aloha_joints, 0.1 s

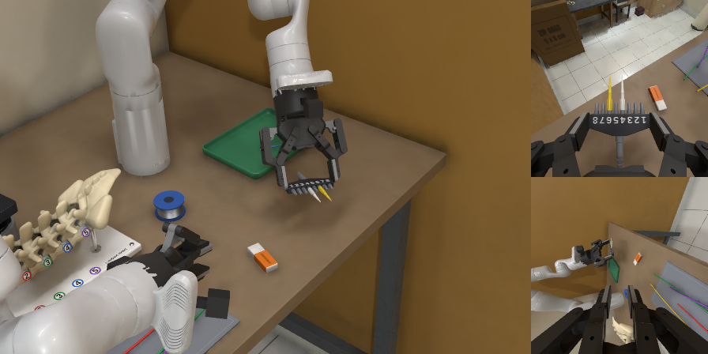R joints 7 45 1 104 -74 72 58, 467 -3 992, -16 90 -40, 7 -40 -92, 24. L joints -27 32 9 141 -93 45 162, 425 336 900, 47 -45 -76, -63 -77 7, 79. Camera 965 -546 1640, -47 66 -58, 83 56 -3
[-0.469, 0.551, 0.162, 2.461, -1.620, 0.782, 2.829, 0.92, 0.117, 0.778, 0.020, 1.823, -1.300, 1.265, 1.005, 0.28]

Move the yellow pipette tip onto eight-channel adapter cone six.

[-0.460, 0.526, 0.196, 2.472, -1.694, 0.723, 2.782, 0.81, 0.117, 0.779, 0.020, 1.822, -1.300, 1.265, 1.005, 0.28]
